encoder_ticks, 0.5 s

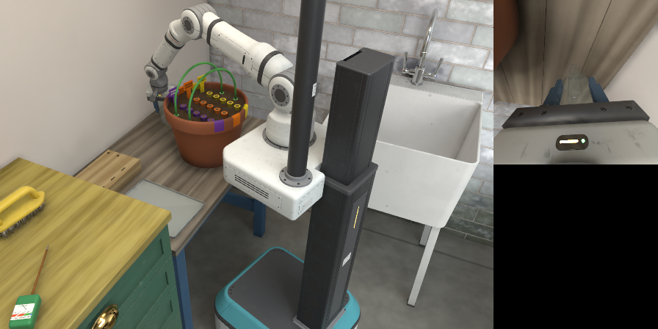R joints 1 71 68 -20 34 -114, 759 -57 99, 16 -19 -97, 78 62 0, 50. Torso joints 602. Base. Camera -576 920 1046, 52 -60 -61, -75 -67 1
2063,2853,2818,1825,2432,748,50,602,0,0,2048

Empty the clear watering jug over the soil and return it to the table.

2058,2723,2886,1851,2492,720,50,602,0,0,2048
